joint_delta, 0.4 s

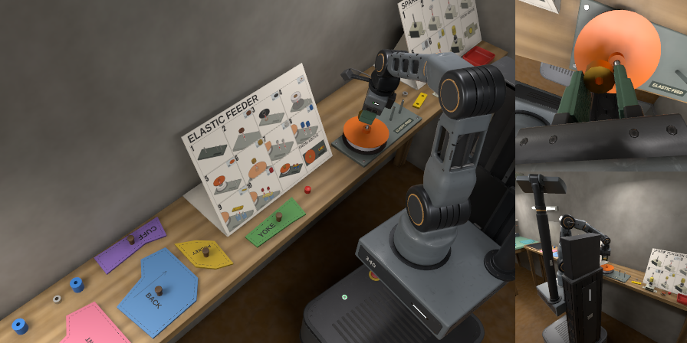R joints 113 1 122 11 53 -64, -52 -344 938, 11 -14 -98, -81 -58 -1, 30. Torso joints 398. Base. Camera 826 333 1906, -39 -53 -75, -81 58 0

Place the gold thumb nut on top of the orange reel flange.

R539535489504488435470 B500500500
